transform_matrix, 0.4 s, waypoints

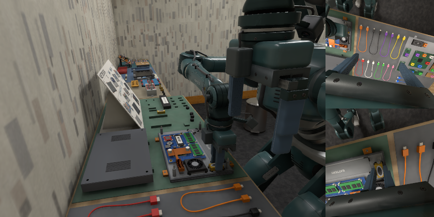R 357 117 33, 1 0 -100, 0 100 0, 19. L 397 325 266, 0 0 -100, 0 100 0, 110. Base. Camera 570 576 407, -12 -92 -37, -99 15 -5
right matrix: -1.000 0.003 0.006 0.357 0.003 1.000 -0.004 0.117 -0.006 -0.004 -1.000 0.033; gripper: 0.019
left matrix: -1.000 -0.001 0.001 0.397 -0.001 1.000 -0.001 0.325 -0.001 -0.001 -1.000 0.266; gripper: 0.110
base: 0.000 0.000 0.000

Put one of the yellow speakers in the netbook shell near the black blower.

right matrix: -1.000 0.003 0.006 0.357 0.003 1.000 -0.006 0.117 -0.006 -0.006 -1.000 0.031; gripper: 0.034
left matrix: -1.000 -0.001 0.001 0.398 -0.001 1.000 -0.001 0.325 -0.001 -0.001 -1.000 0.266
